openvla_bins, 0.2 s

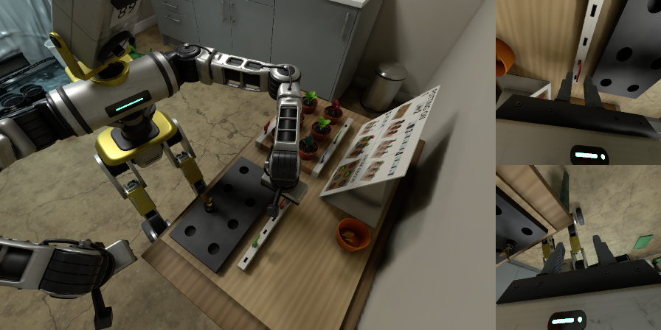R -294 224 548, -19 33 92, -81 47 -34, 54. L 105 94 713, 13 44 89, -82 -46 35, 22. Base. Camera 748, 0 -59 -81

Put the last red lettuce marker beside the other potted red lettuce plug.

128 128 128 128 128 128 124 130 134 140 128 128 128 50 128 128 128
